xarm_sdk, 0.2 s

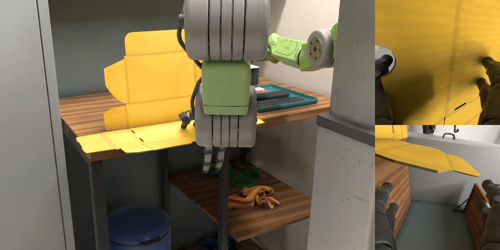R 624 -52 977, 13 99 -2, -15 4 99, 126, tips 18 -74 147, 18 74 147, -18 74 147, -18 -74 147. L 435 51 776, 52 -1 -86, 86 -2 52, 126, tips 19 73 147, 18 -74 146, -18 -74 147, -18 73 147. Base. Camera -495 560 1183, 85 -43 -32, -45 -89 -1
right.set_servo_cartesian([623.8, -52.2, 977.1, 91.1, 8.6, 172.9])
right.set_gripper_position(850)
right.move_thumb(18.3, -74.4, 146.8)
right.move_index(18.4, 73.8, 146.7)
right.move_middle(-18.4, 73.8, 146.7)
right.move_ring(-18.4, -73.8, 146.7)
left.set_servo_cartesian([434.9, 51.0, 776.3, 148.9, 0.1, 88.6])
left.set_gripper_position(850)
left.move_thumb(19.0, 73.3, 146.7)
left.move_index(18.4, -74.1, 146.5)
left.move_middle(-18.4, -74.0, 146.6)
left.move_ring(-18.4, 73.0, 146.9)
base.move(0.0, 0.0, 0.0)

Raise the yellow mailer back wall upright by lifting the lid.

right.set_servo_cartesian([616.0, -94.4, 964.3, 98.9, 16.5, 182.4])
right.move_thumb(18.7, -74.7, 146.6)
right.move_index(18.4, 73.6, 146.7)
right.move_middle(-18.4, 73.6, 146.7)
right.move_ring(-18.4, -73.6, 146.7)
left.set_servo_cartesian([429.0, 50.3, 797.9, 164.0, 0.2, 88.7])
left.set_gripper_position(845)
left.move_thumb(18.9, 67.6, 148.7)
left.move_index(18.4, -73.8, 147.2)
left.move_middle(-18.4, -73.8, 147.4)
left.move_ring(-18.4, 61.2, 150.5)
base.move(-0.1, 0.0, 0.0)
